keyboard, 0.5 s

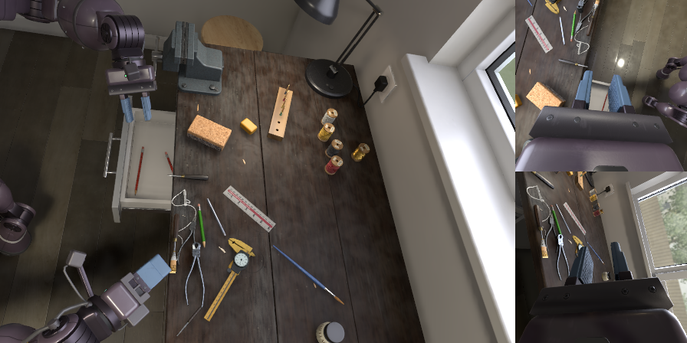R -8 707 198, 65 12 75, 26 -96 -7, 32. L -91 712 538, 27 68 -68, -96 21 -18, 28. Camera 1639, 21 83 51, 97 -25 0

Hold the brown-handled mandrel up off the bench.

R> d21 f24 w21 k4 e1 l12 L> d74 f29 s110 i8 e4 j8
